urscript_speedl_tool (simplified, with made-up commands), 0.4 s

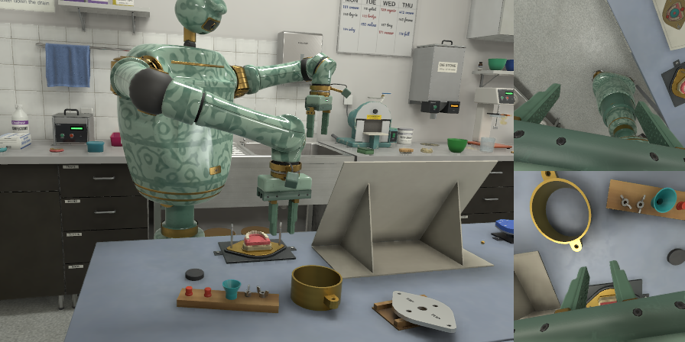R 69 313 881, 0 100 1, -95 1 -32, 32. L 206 148 1368, 0 100 0, -51 0 -86, 110. Base. Camera 443, 1 20 98, 100 -4 0

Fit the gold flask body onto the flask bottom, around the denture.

right: speedl(in_tool([0.188, 0.004, 0.080, 0.01, 0.00, -0.09]), a=5)
right: rq_move(182)
left: speedl(in_tool([0.000, 0.000, 0.000, 0.00, 0.00, 0.00]), a=5)
left: rq_move(0)
set_base([0.000, 0.000, 0.000])
